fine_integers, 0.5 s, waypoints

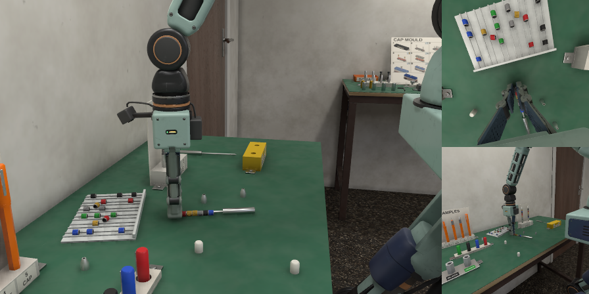R 508 64 22, 1 0 -100, 27 -96 0, 8. Base. Camera 298 717 340, 18 -94 -29, -98 -18 0
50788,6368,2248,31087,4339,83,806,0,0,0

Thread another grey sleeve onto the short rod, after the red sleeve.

50198,6257,2248,31096,4334,-15,2334,8,-9,2
